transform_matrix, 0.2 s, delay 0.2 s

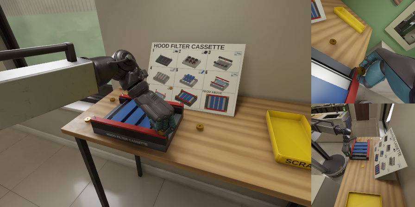R 587 -463 85, 1 0 -100, -38 -92 0, 21, tips 16 29 121, 24 65 123, 6 65 122, -8 30 74, -17 31 66. Base. Camera 171 -512 425, 85 13 -50, 12 -99 -6
matrix: 0.925 -0.380 0.007 0.587 -0.380 -0.925 -0.001 -0.463 0.006 -0.002 -1.000 0.085; gripper: 0.021; thumb: 0.016 0.029 0.121; index: 0.024 0.065 0.123; middle: 0.006 0.065 0.122; ring: -0.008 0.030 0.074; little: -0.017 0.031 0.066
base: 0.000 0.000 0.000

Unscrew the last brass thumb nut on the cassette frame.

matrix: 0.852 0.523 0.009 0.586 0.523 -0.852 -0.008 -0.464 0.003 0.011 -1.000 0.086; gripper: 0.005; thumb: 0.015 0.040 0.118; index: 0.023 0.057 0.121; middle: 0.006 0.060 0.121; ring: -0.008 0.029 0.068; little: -0.016 0.031 0.059
